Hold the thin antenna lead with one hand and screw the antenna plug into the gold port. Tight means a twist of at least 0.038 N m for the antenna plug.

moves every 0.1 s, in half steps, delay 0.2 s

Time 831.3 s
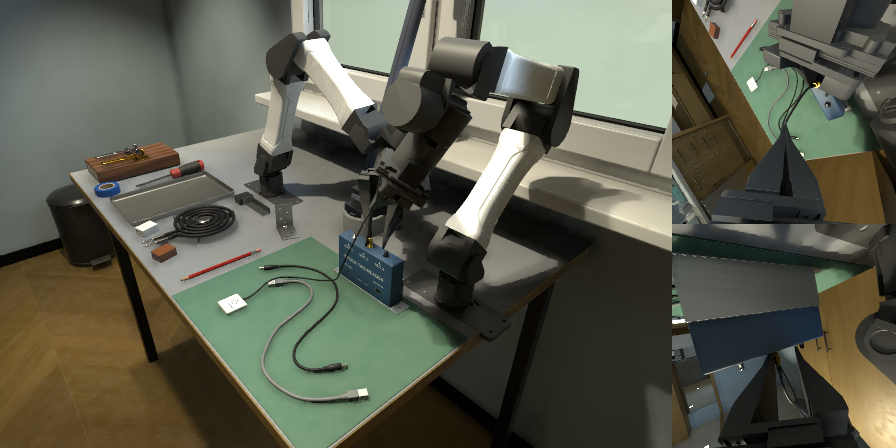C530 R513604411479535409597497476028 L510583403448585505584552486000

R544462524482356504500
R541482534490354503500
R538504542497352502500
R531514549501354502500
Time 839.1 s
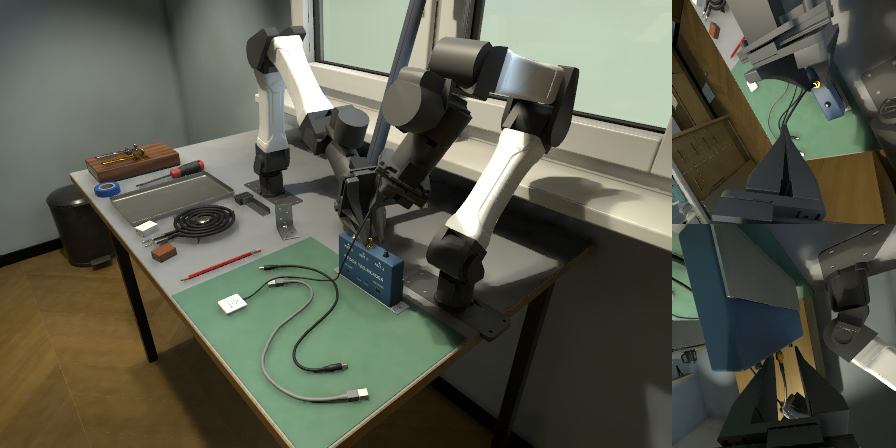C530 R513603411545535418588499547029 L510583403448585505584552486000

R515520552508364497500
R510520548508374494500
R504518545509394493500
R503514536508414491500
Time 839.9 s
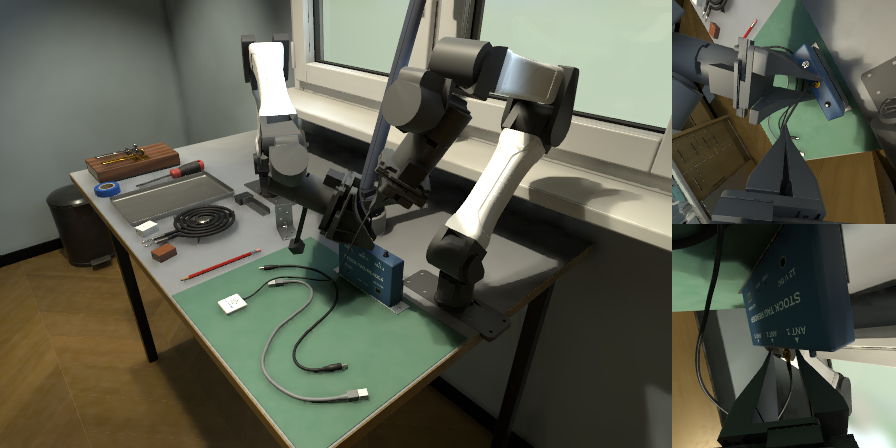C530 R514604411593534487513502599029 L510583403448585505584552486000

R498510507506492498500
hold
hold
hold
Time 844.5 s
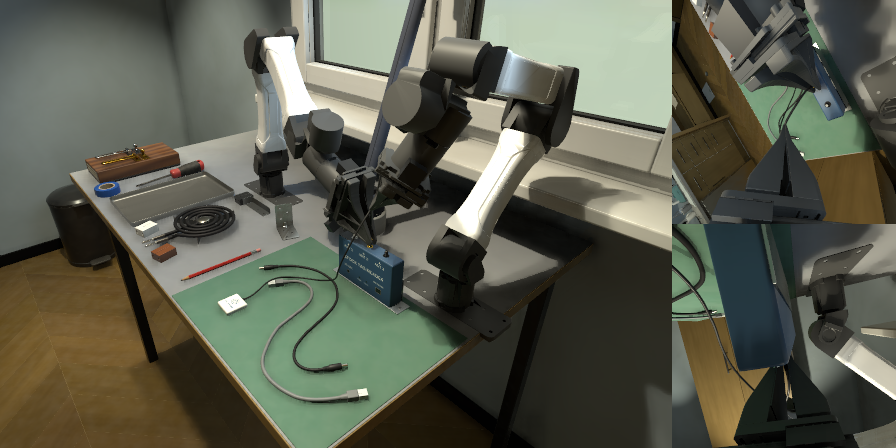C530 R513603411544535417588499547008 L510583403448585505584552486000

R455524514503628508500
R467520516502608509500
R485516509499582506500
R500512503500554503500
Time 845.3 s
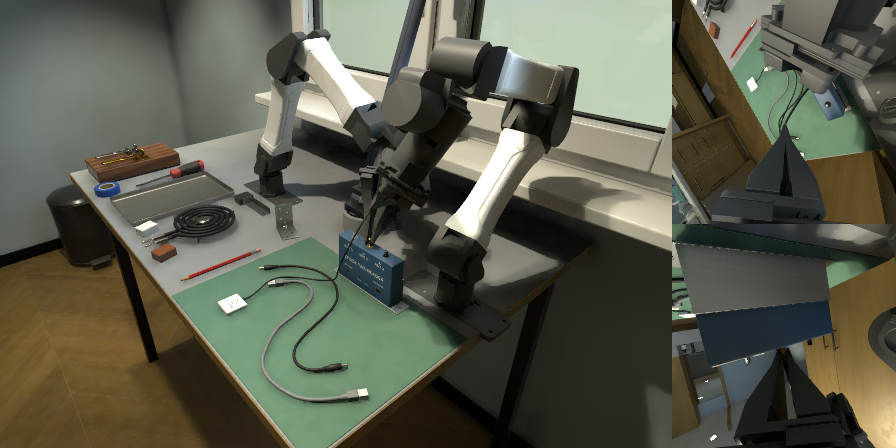C530 R511603411467534412593500464008 L510583403448585505584552486000

R532472485493472488500
R543464484490444490500
R549456488487416493500
R547448499483392498500
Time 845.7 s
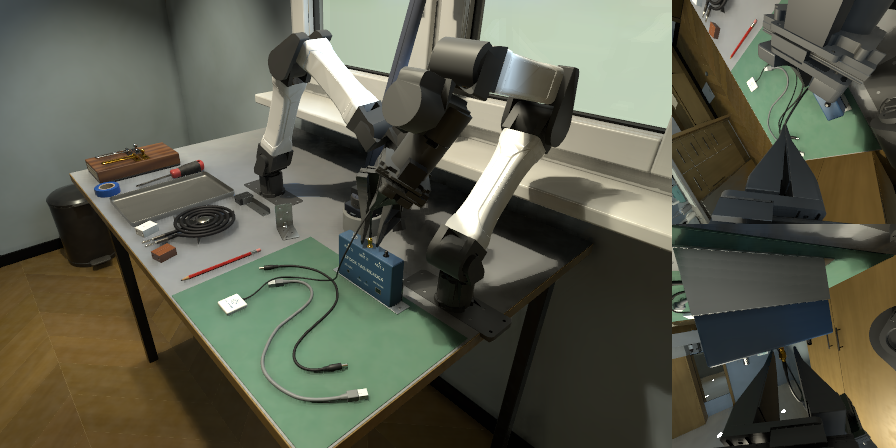C530 R512603411469535411594498466028 L510583403448585505584552486000

R549450505483372501500
R548454513481362502500
R546462523484356502500
R540482532490354503500
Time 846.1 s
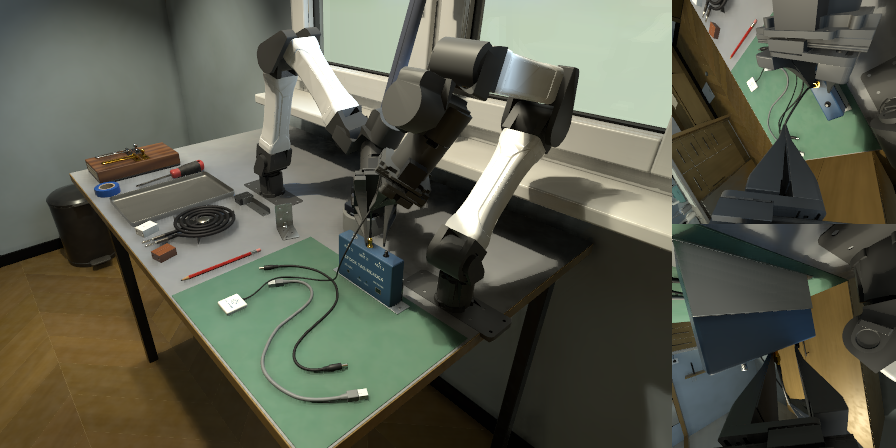C530 R513604411507536407600498507028 L510583403448585505584552486000

R536504540497352502500
R528514549501354502500
R519520556504356499500
R516522553508364497500
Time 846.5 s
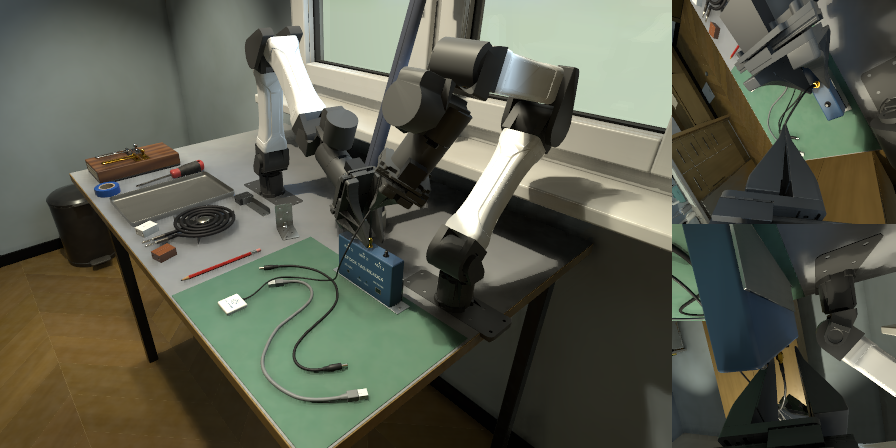C530 R513603411550535421584500554028 L510583403448585505584552486000

R511522550508374494500
R504518545509392493500
R501514534507414492500
R502508522505440494500
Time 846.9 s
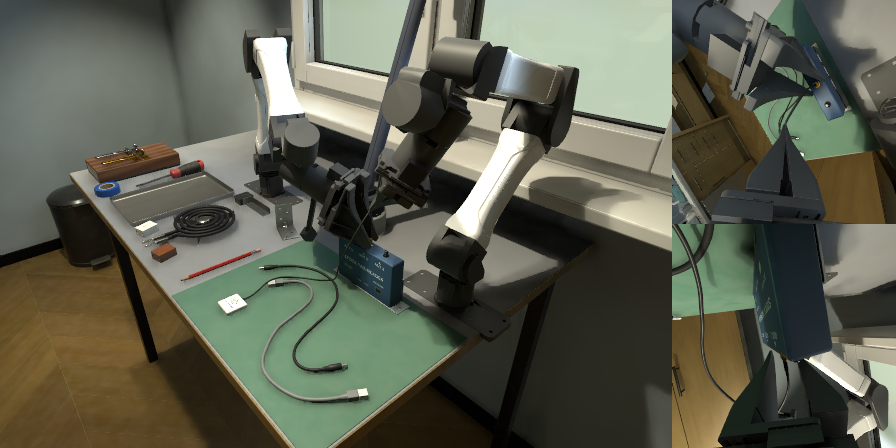C530 R513604412587536465537502593028 L510583403448585505584552486000

R503506510504462495500
R502508509
hold
hold
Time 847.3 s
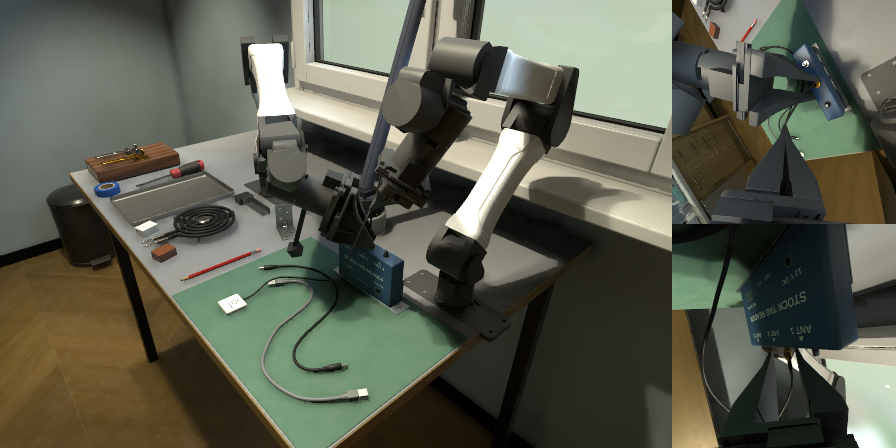C530 R514603412593534490510503599028 L510583403448585505584552486000

hold
hold
hold
hold
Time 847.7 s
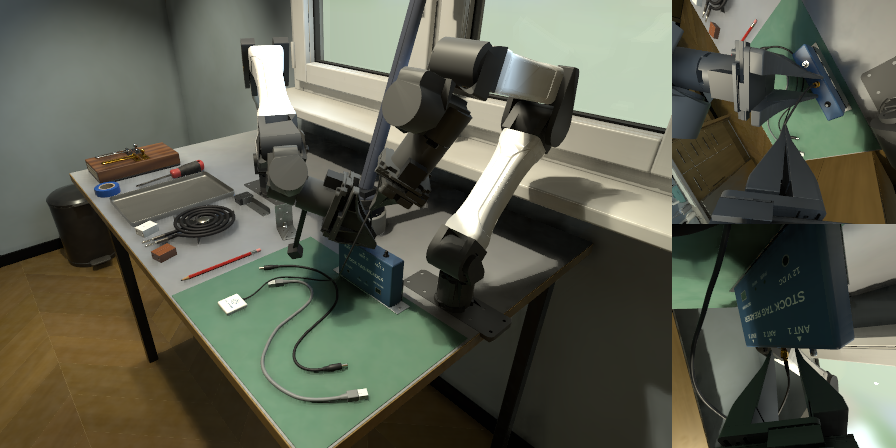C530 R514604413594534493506502600028 L510583403448585505584552486000

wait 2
R497506487502500499480
R499500476499508498500
R499480463493528498500
R498458451488556494500
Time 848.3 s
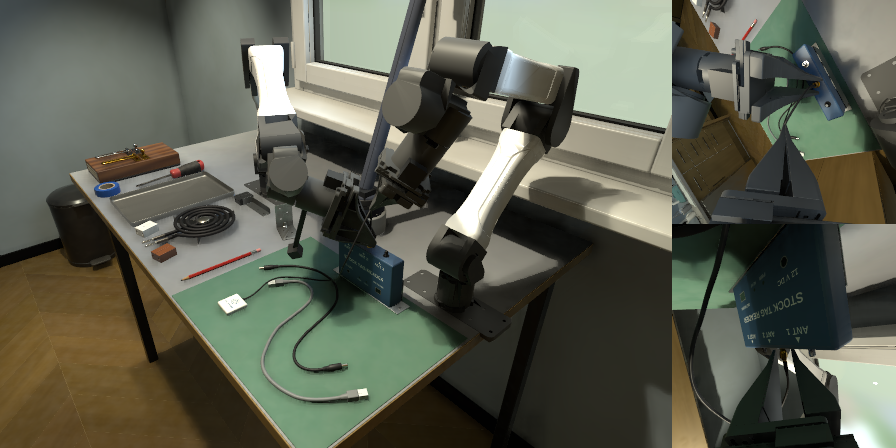C530 R514604413594534493506502600009 L510583403448585505584552486000

R492452448484584492500
R481450444484610492497
R471454446489630489500
R460460452493642485500
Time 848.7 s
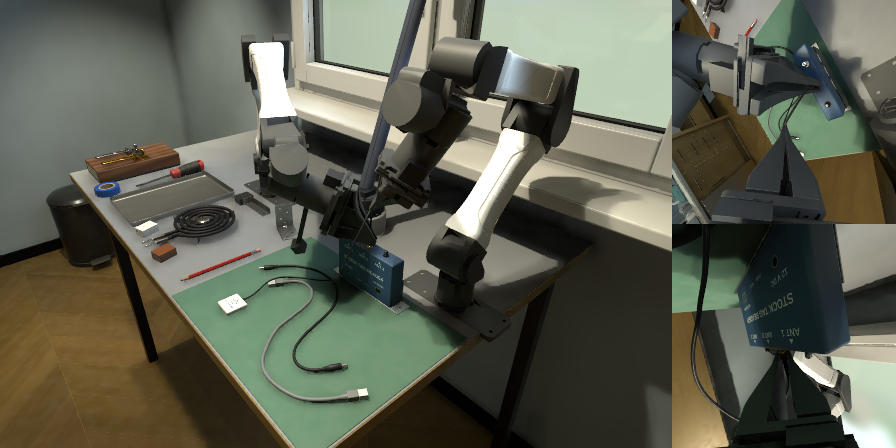C530 R514604412591534478523501597008 L510583403448585505584552486000

R453468463495650484500
R446476473497652487500
R442496484502652493500
R441516493507650499500
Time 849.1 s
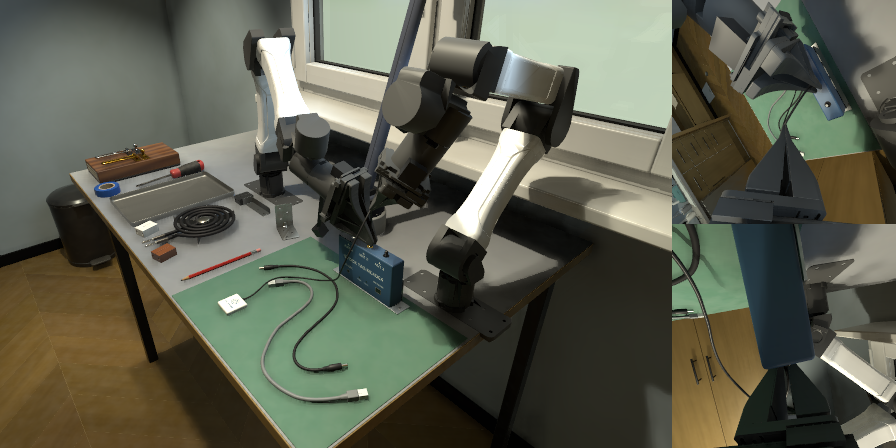C530 R513603411561534429576500565008 L510583403448585505584552486000

R442524504505646504500
R445524515505640506500
R455524517503626508500
R466520519502608509500
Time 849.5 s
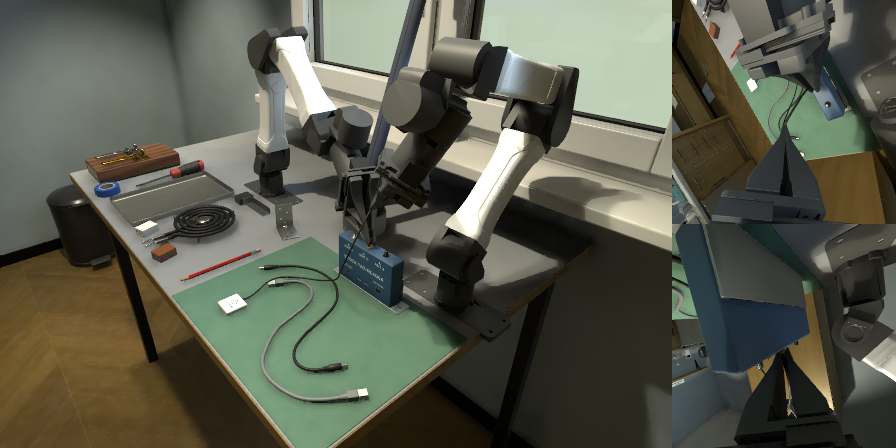C530 R512604411511535407599498511008 L510583403448585505584552486000

R484516512502582506500
R499512506500556503500
R505512504
hold
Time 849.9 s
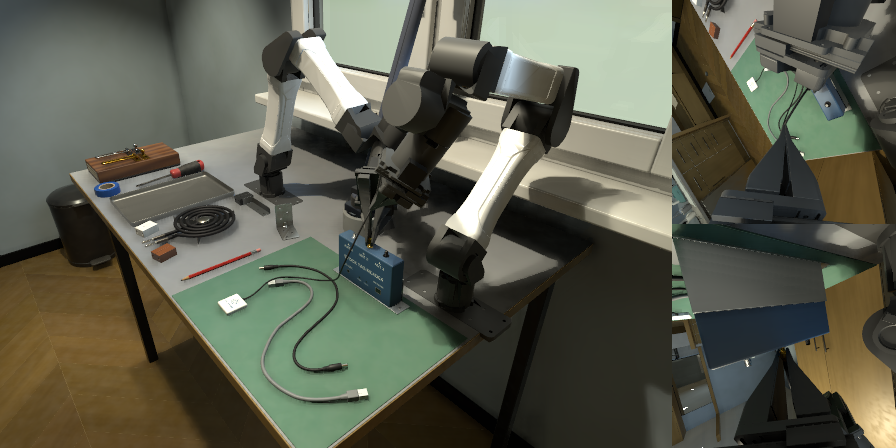C530 R511603411471535411595499469008 L510583403448585505584552486000

hold
hold
R521492494498488494521
R531474488494470489500
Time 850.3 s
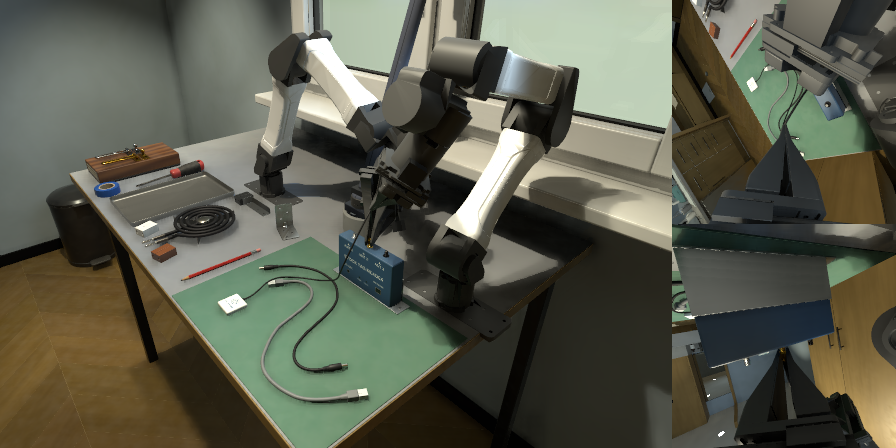C530 R511603411465534413593498462008 L510583403448585505584552486000

R545464486491442492500
R548456490488416494500
R550448499485390497500
R552450505483372501500
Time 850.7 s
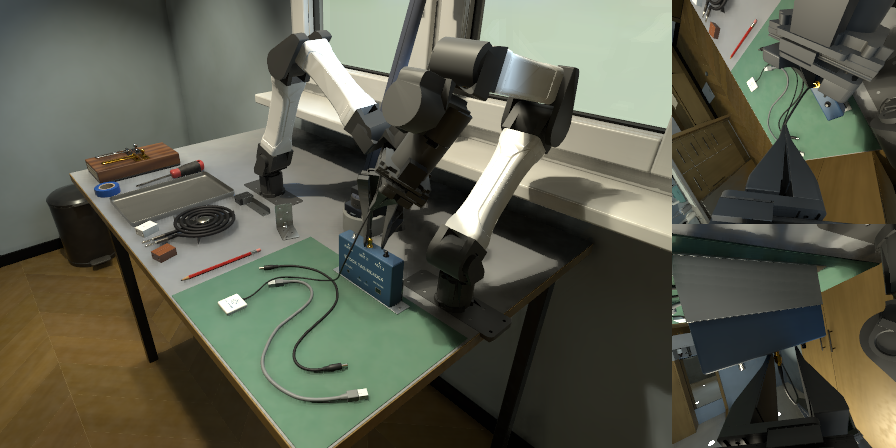C530 R512604411478535409597498476029 L510583403448585505584552486000

R548454513481362502500
R546462523482356504500
R542482531490352503500
R536504540497352502500
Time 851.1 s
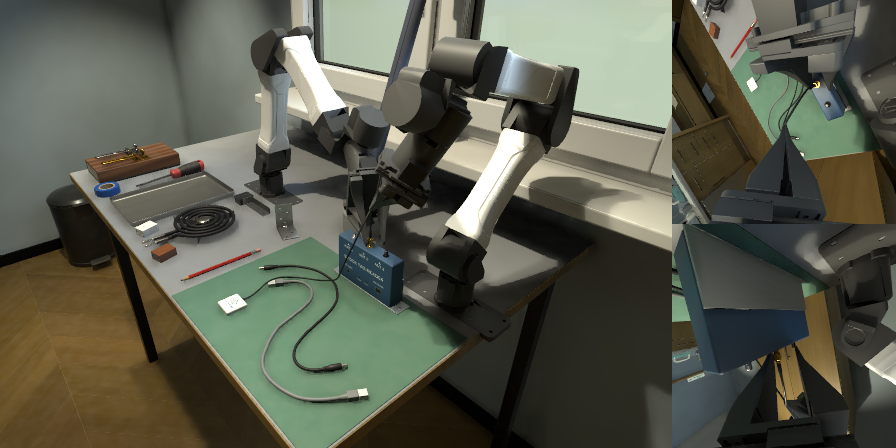C530 R513603411526535410596499527029 L510583403448585505584552486000

R527514548501354502500
R520520555504356499500
R516520553508364497500
R511522550508374494500
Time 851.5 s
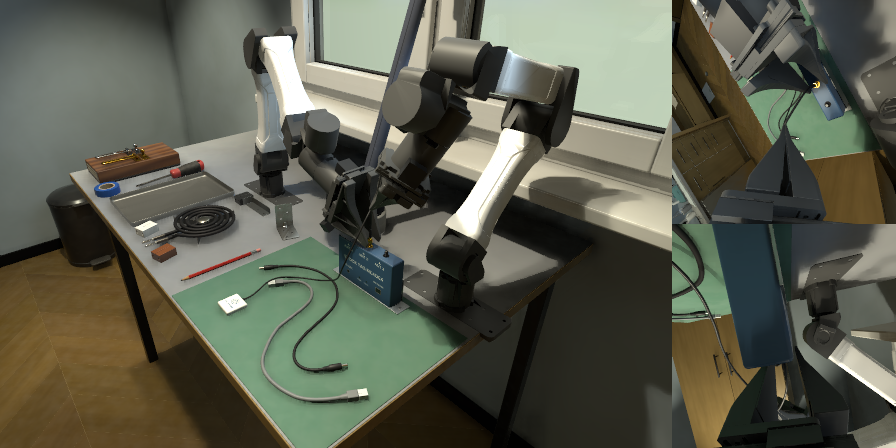C530 R513604412570535438566501576029 L510583403448585505584552486000

R506518544509394493500
R503514533508414491500
R503510520507438492500
R500508510504460495500
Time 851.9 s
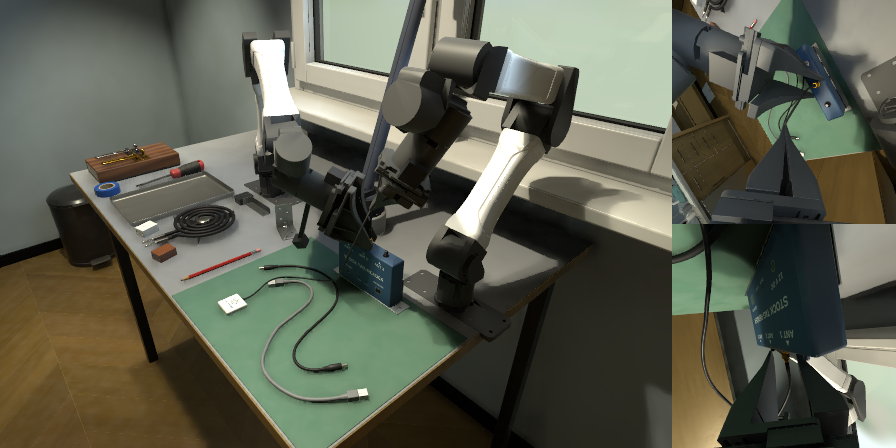C530 R513604412591535479522502598029 L510583403448585505584552486000

R500508510
R499510511
hold
hold
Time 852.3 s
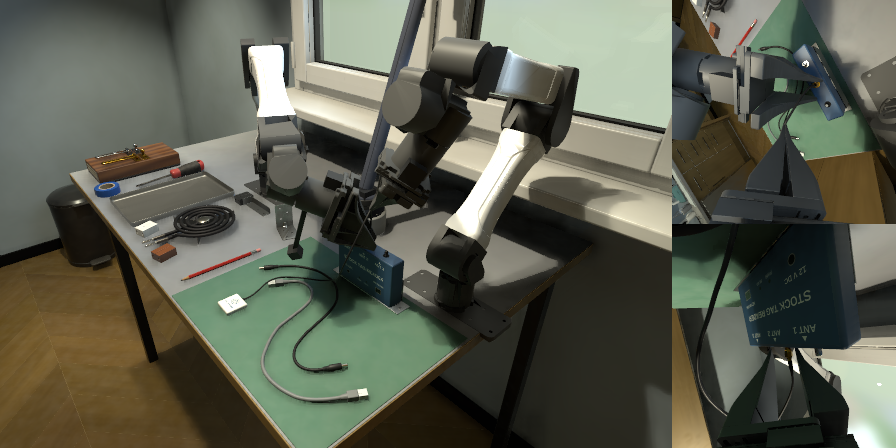C530 R514604412594534493507503600029 L510583403448585505584552486000

hold
hold
R498508497
hold
R498506497503500498479
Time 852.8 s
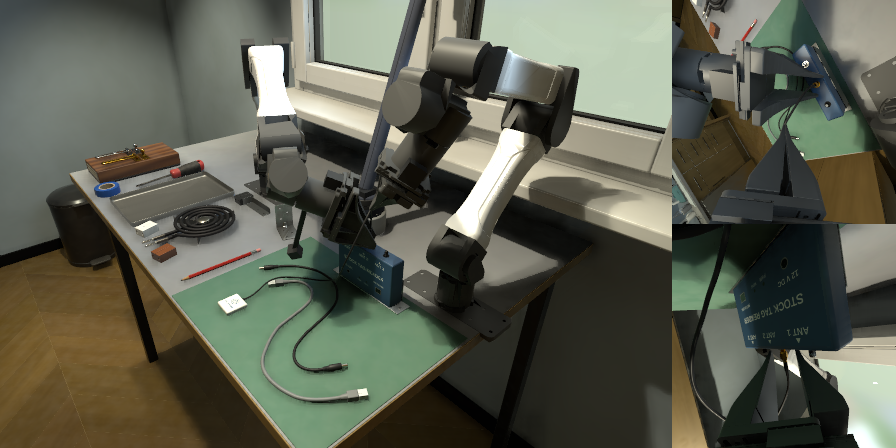C530 R514604413594534494506502600029 L510583403448585505584552486000

R496496501506502498500
R494480505509510498500
R496468482499528496500
R498456456488552494500
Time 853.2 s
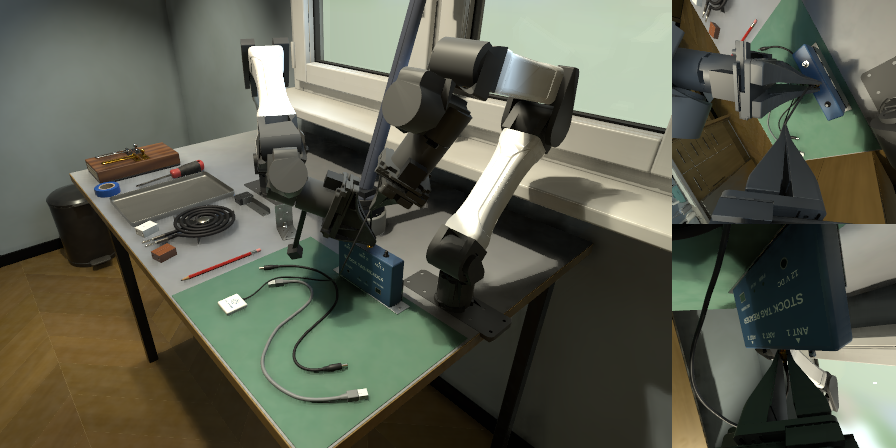C530 R514604413594534494506501600008 L510583403448585505584552486000

R494450446482580494500
R486448443485606491500
R473452445487626487500
R464458450492640483500
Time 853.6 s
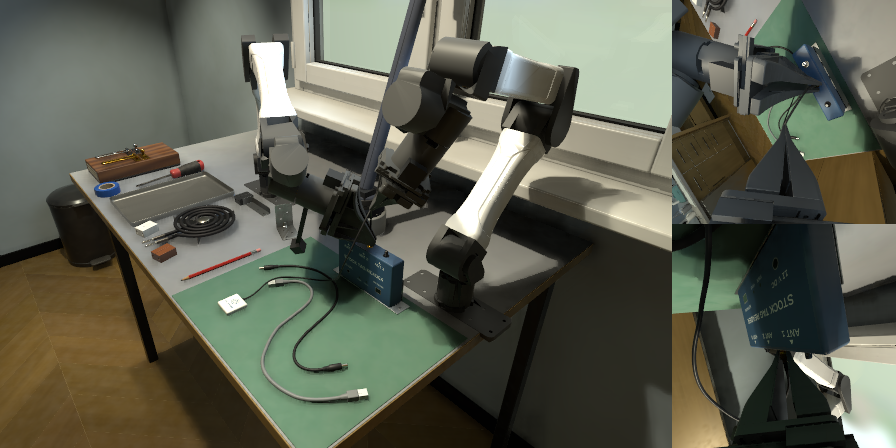C530 R514604412590534473528501596008 L510583403448585505584552486000

R454464460495648484500
R448472469496652485500
R444492480499652493500
R441514490504652499500
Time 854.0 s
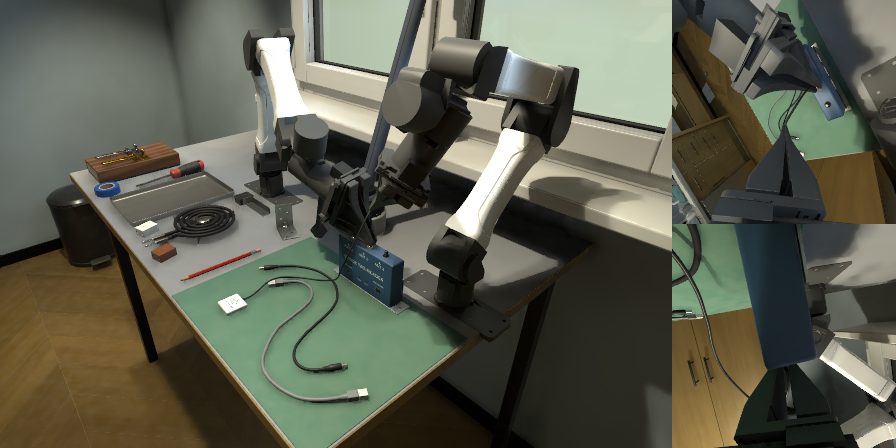C530 R513604412568534435569500572008 L510583403448585505584552486000

R444522500504648502500
R446524509504644505500
R455522514503630508500
R465520517502612509500
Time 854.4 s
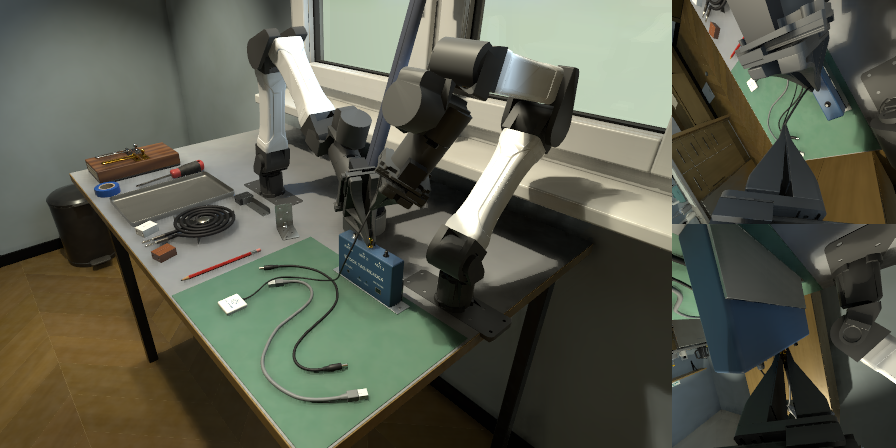C530 R512604411513535407599498513008 L510583403448585505584552486000

R483514511499584506500
R500510503498556501500
R506510501
hold
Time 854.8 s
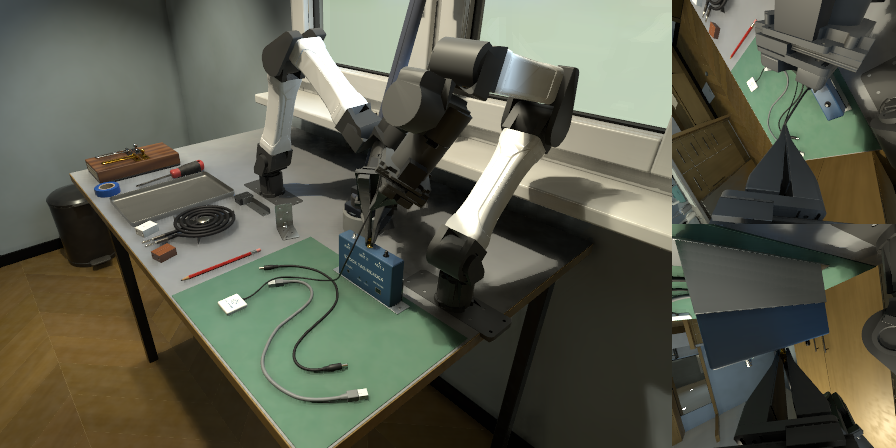C530 R511604411472535411595499470008 L510583403448585505584552486000

R508512501500510497500
hold
R510512500
hold
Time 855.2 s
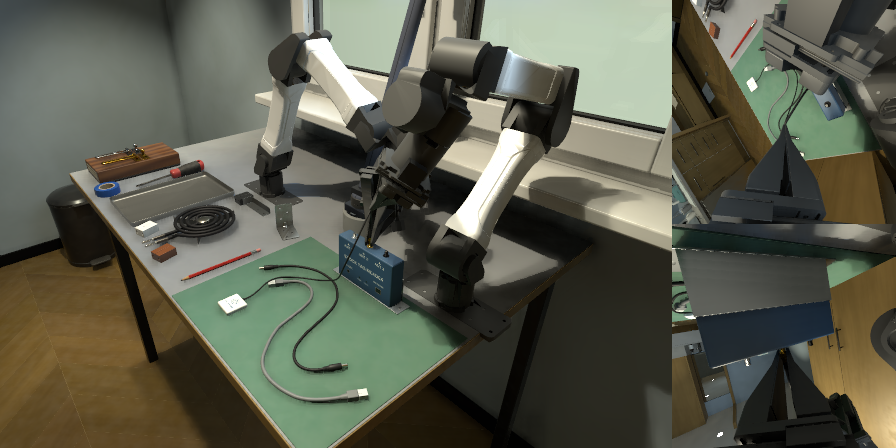C530 R511603411465534413593499463008 L510583403448585505584552486000

R510512500500502500520
R518498494499492496500
R527476486494476492500
R539464482491452492500
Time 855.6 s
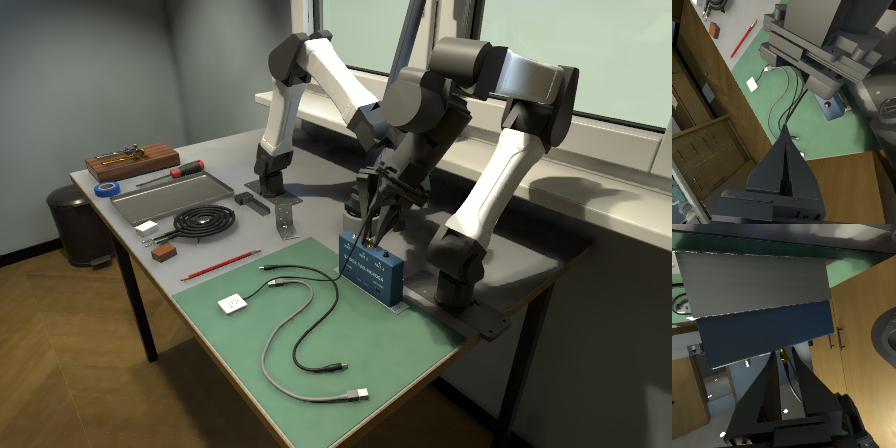C530 R511604411465534413593498462028 L510583403448585505584552486000

R547456486487426493500
R548448496485400497500
R551448504484380499500
R549452510481366502500
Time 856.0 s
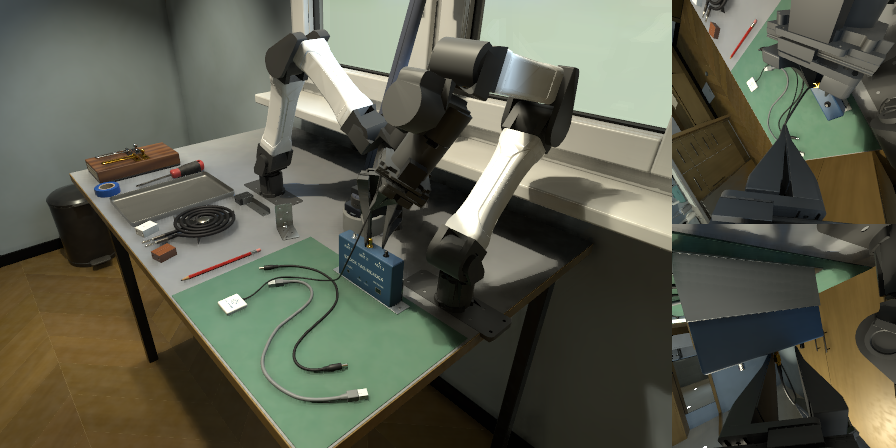C530 R513604411485535408598498483028 L510583403448585505584552486000

R546458520481358502500
R542476528487354503500
R538500536495352504500
R533512543501352502500
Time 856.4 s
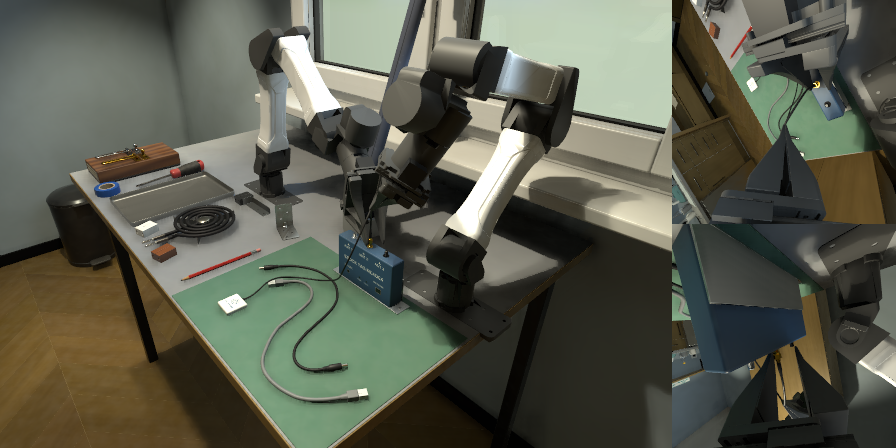C530 R513603411534535412594499535028 L510583403448585505584552486000

R525518554503354500500
R517520555506360498500
R512522551508370494500
R507520548509386493500
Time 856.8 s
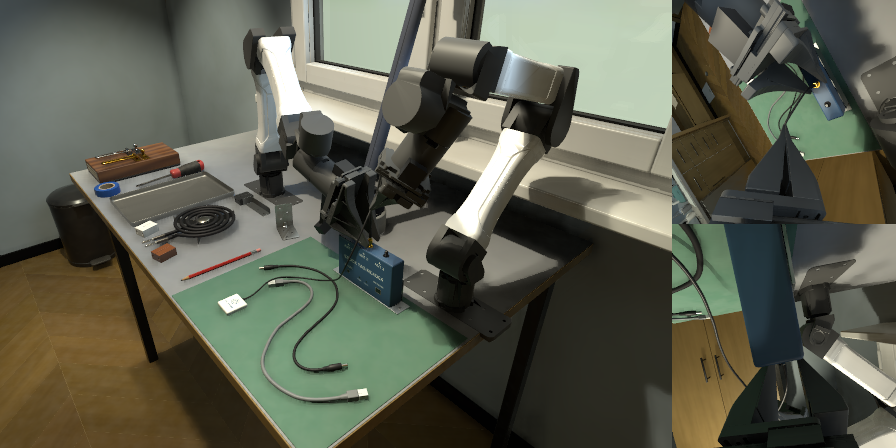C530 R513604412576535445559501581028 L510583403448585505584552486000

R504516538509404493500
R502510526507430492500
R501506514504452495500
R500508510
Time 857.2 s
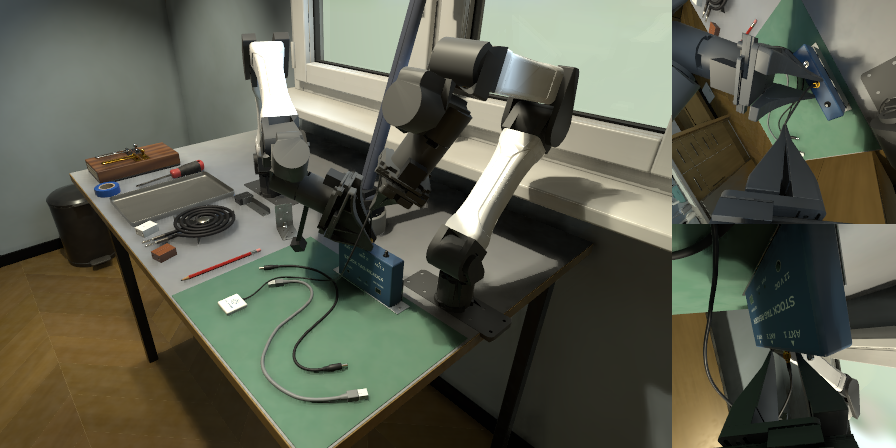C530 R513604411592535483517502598028 L510583403448585505584552486000

hold
hold
hold
hold
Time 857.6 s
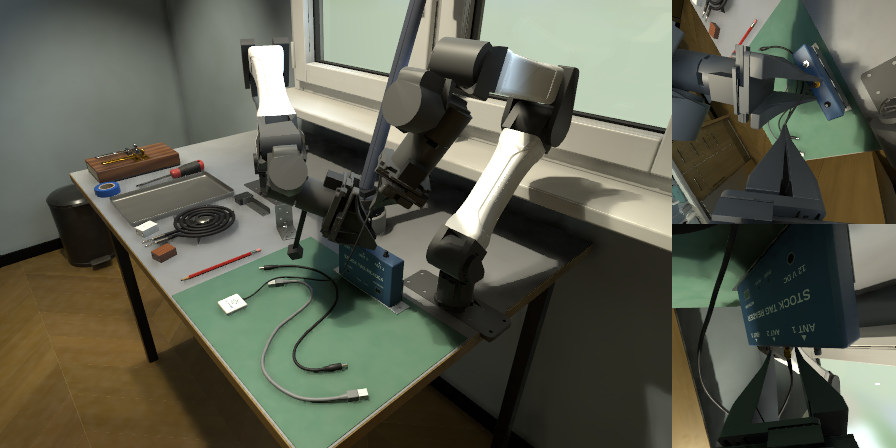C530 R514604412594534493506502600028 L510583403448585505584552486000

hold
R496508498503498498500
R498500494500500497480
R497478487495504494500
R499462476489516493500
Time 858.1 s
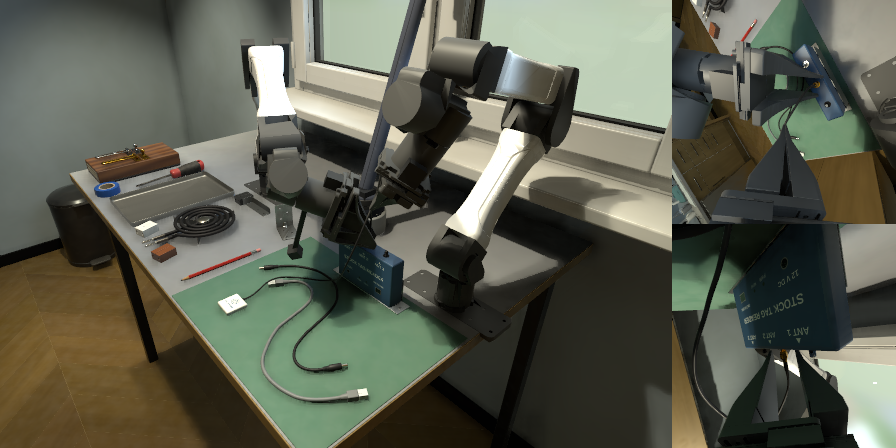C530 R514604413594534494506502600028 L510583403448585505584552486000

R499456460486538495500
R496452450482564494500
R490450445484590492500
R479450443487614490500
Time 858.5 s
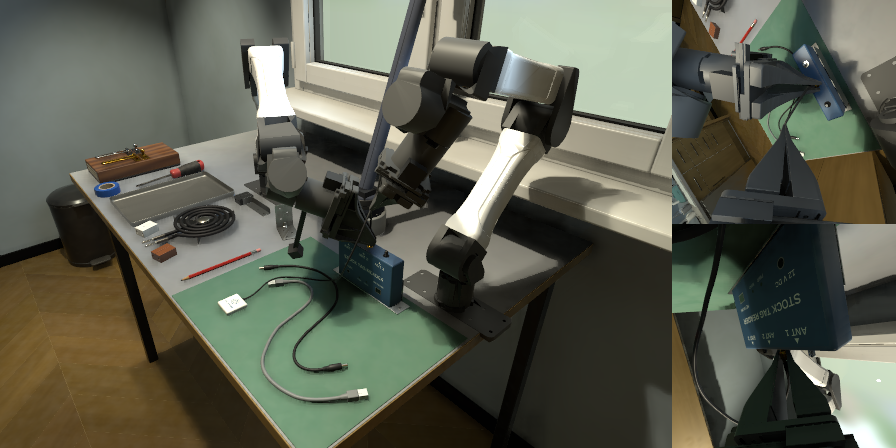C530 R514604413594533490511500599008 L510583403448585505584552486000

R470456448490634487500
R460462455493644485500
R452468464496650485500
R445482475499652488500
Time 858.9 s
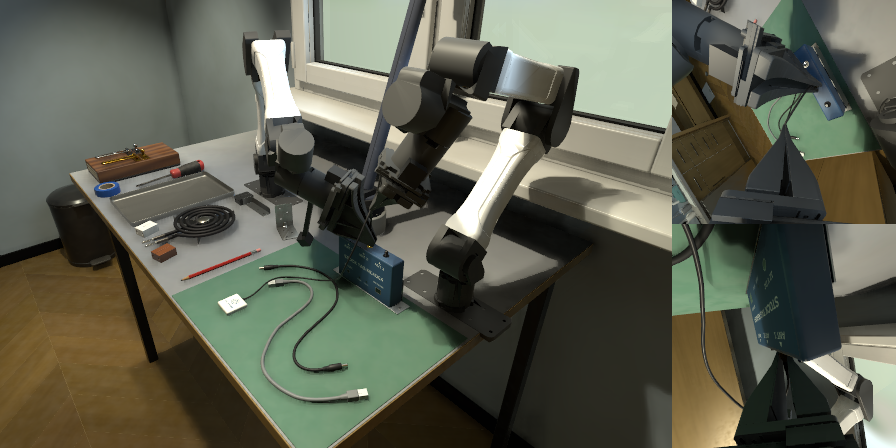C530 R514604412581534452550501586008 L510583403448585505584552486000

R442504484504652495500
R441518495506650501500
R442524504504646505500
R447524513503638508500
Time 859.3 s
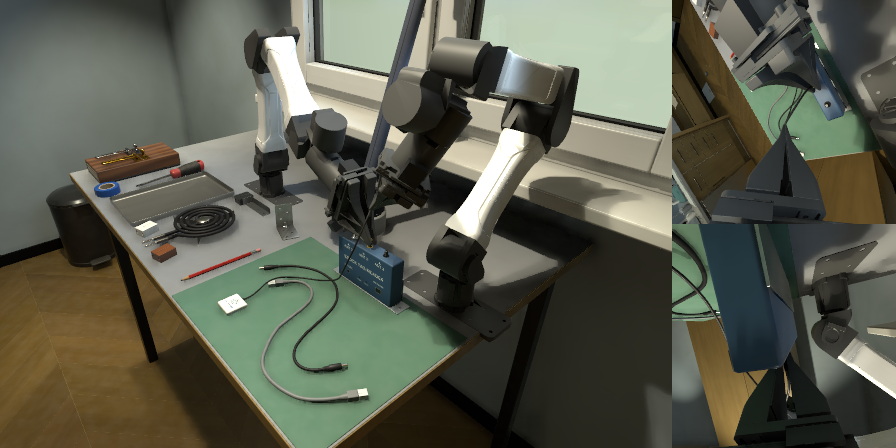C530 R513604411541535416590499543008 L510583403448585505584552486000

R457522516502624509500
R470518513501602507500
R488514507501574504500
R501512502500548503500
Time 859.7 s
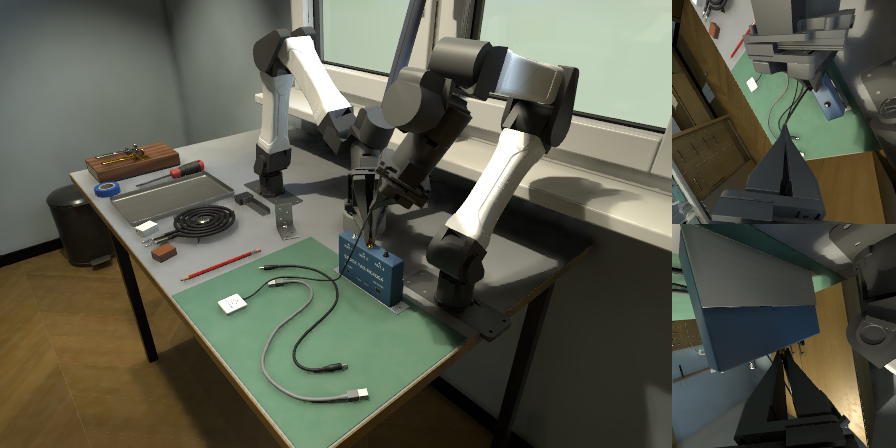C530 R512604411495535407600498494008 L510583403448585505584552486000

R504512502500528500500
R506512501
hold
hold
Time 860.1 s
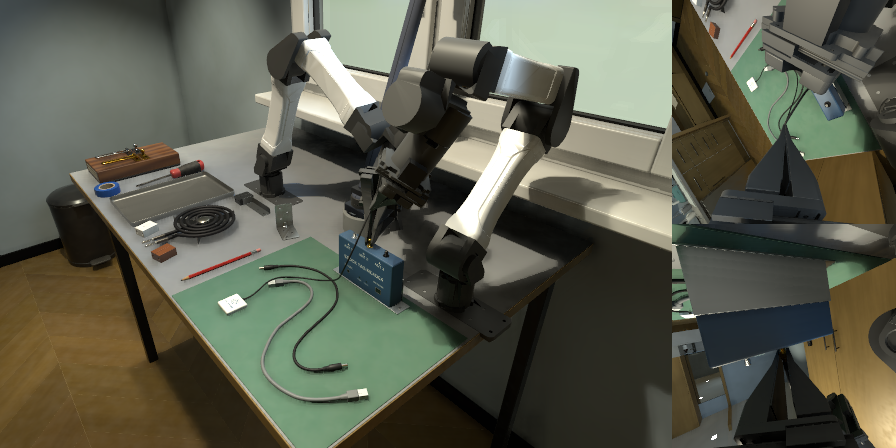C530 R511603411466534412593500464008 L510583403448585505584552486000

hold
R519492492498488494520
R530472487493470491500
R543462484491442492500
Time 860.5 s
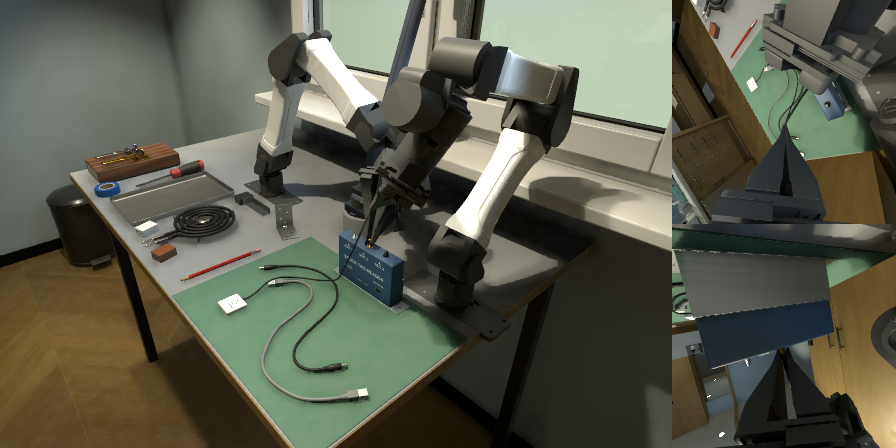C530 R511603411466534413593498463008 L510583403448585505584552486000

R550456489486416495500
R552450498485390497500
R552450505483372501500
R547456514481362502500
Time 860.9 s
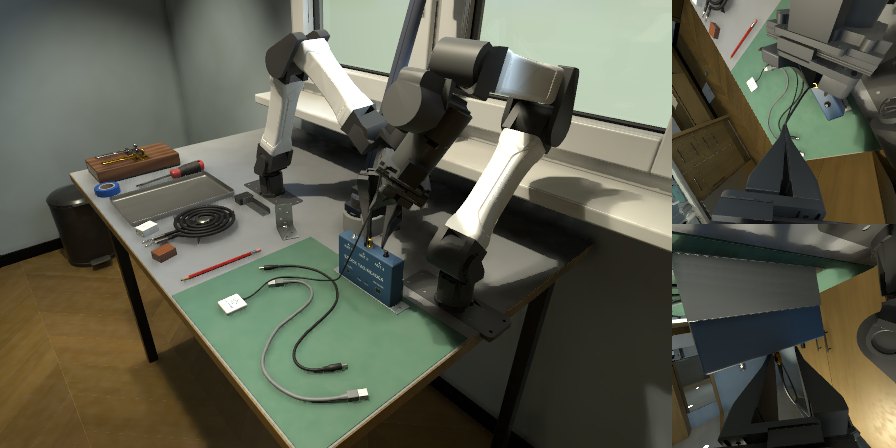C530 R513604411483535408598498481028 L510583403448585505584552486000

R544464524484356502500
R540484532490354503500
R536506540498352504500
R530514548501354502500
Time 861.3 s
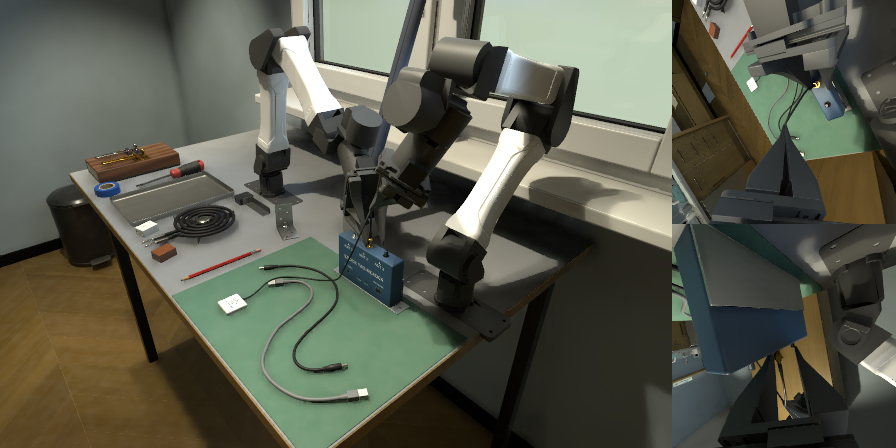C530 R513604411532535412594499534028 L510583403448585505584552486000

R521518557504356499500
R518520552508364497500
R511520550508376494500
R506518544509394493500
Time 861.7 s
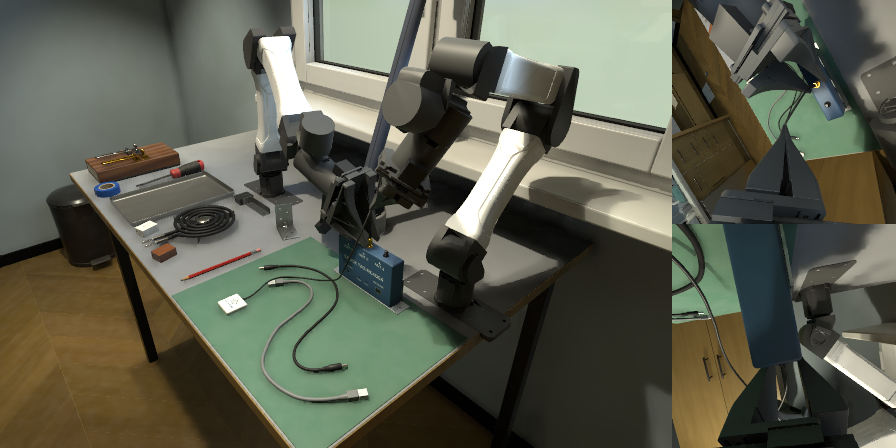C530 R513604412571535439565501576028 L510583403448585505584552486000

R501514534508414491500
R502510519507438492500
R502506509504460495500
R502508509
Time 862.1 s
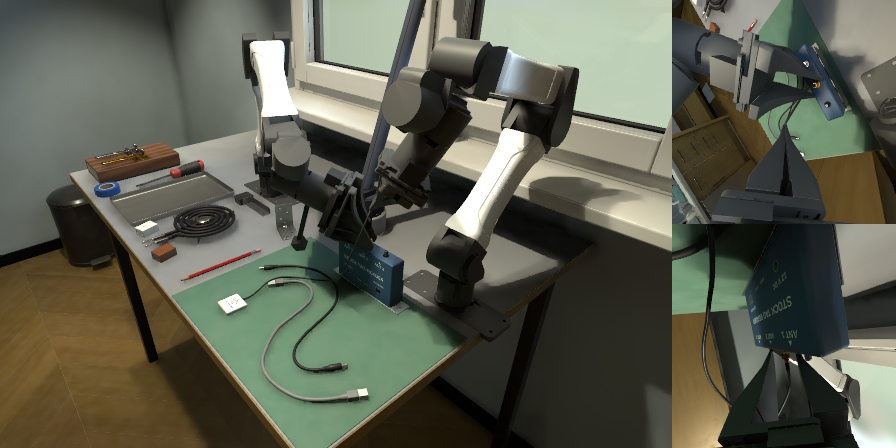C530 R513604412592535482518502598028 L510583403448585505584552486000

hold
hold
R496512505
hold
